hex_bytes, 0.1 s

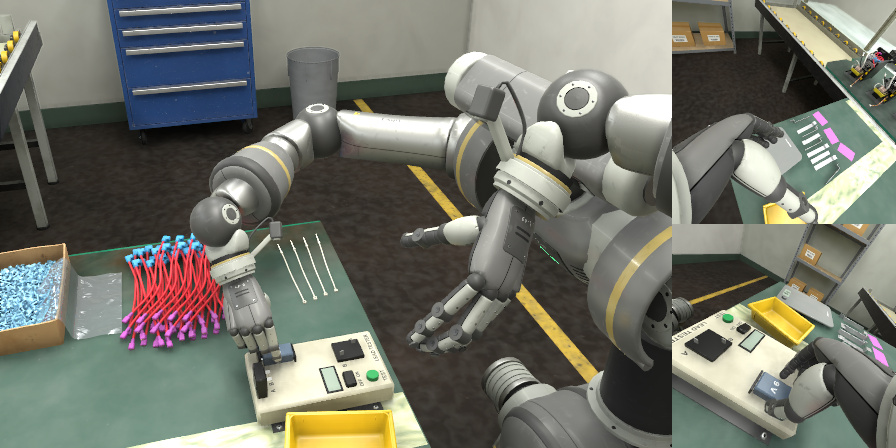R -93 647 731, 25 96 8, 26 1 -97, 18, tips 12 19 105, 12 61 106, 6 36 60, -8 34 54, -18 33 49. L 69 342 463, -73 63 27, -2 -42 91, 81, tips 13 10 103, 18 -89 104, 3 -89 105, -11 -90 102, -24 -88 86. Camera 706, 0 51 86, 100 0 0

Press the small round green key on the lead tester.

82A80E7D17F87DE7D2DDA8008477FA8007C87FA80080080080080080C7FE80180D800800800800800800000800800800800800800800800800800800800800800800
